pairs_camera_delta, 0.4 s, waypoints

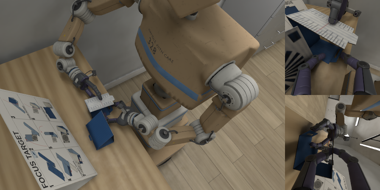R -190 15 958, 71 67 -23, 25 -55 -80, 0, tips 0 -5 145, 0 6 146. L -156 68 1011, -75 -21 62, 53 -76 38, 38, tips 0 28 146, 0 -27 147. Base. Camera 1764, 11 -48 -87

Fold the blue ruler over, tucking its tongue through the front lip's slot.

R: position x=-16 y=+20 z=+21 rotation rx=-13.8 ry=-23.5 rz=+11.2 thumb thumb_x=+0 thumb_y=+25 thumb_z=-16 index index_x=+0 index_y=-36 index_z=-26 | L: position x=+1 y=+2 z=+4 rotation rx=+0.0 ry=+0.6 rz=-0.2 grip=+2 thumb thumb_x=+0 thumb_y=+0 thumb_z=+0 index index_x=+0 index_y=-2 index_z=+1 | base forward=+0 left=+0 turn_left=+0.0
